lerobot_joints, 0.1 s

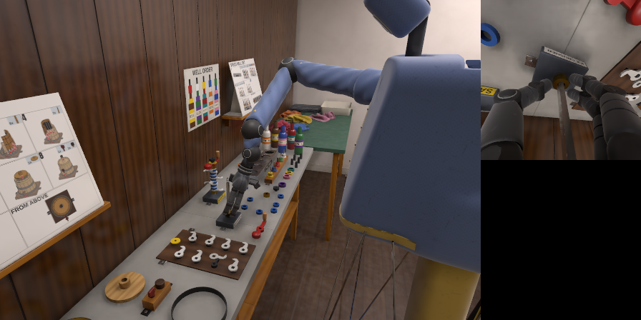R joints 98 27 -123 122 -44 -23 55, 646 9 60, 25 28 -92, -52 85 12, 29, tips 0 -28 177, 15 24 177, -15 23 177. Torso joints 743. Base. Camera 10 971 736, 48 -80 -36, -86 -51 -1
{"j1.pos": 98.3, "j2.pos": 27.4, "j3.pos": -122.6, "j4.pos": 122.0, "j5.pos": -43.7, "j6.pos": -23.0, "j7.pos": 55.4, "grip.pos": 19, "thumb_x.pos": 0.0, "thumb_y.pos": -27.9, "thumb_z.pos": 176.7, "index_x.pos": 15.2, "index_y.pos": 24.3, "index_z.pos": 177.2, "middle_x.pos": -15.2, "middle_y.pos": 23.2, "middle_z.pos": 177.4, "t1.pos": 742.9, "forward.pos": 0.0, "left.pos": 0.0, "turn_left.pos": 0.0}

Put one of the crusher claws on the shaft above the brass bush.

{"j1.pos": 98.3, "j2.pos": 27.4, "j3.pos": -122.6, "j4.pos": 122.0, "j5.pos": -43.7, "j6.pos": -23.0, "j7.pos": 55.4, "grip.pos": 21, "thumb_x.pos": 0.0, "thumb_y.pos": -28.1, "thumb_z.pos": 176.7, "index_x.pos": 15.2, "index_y.pos": 26.3, "index_z.pos": 178.2, "middle_x.pos": -15.2, "middle_y.pos": 26.2, "middle_z.pos": 178.4, "t1.pos": 742.9, "forward.pos": 0.0, "left.pos": -0.1, "turn_left.pos": 0.0}
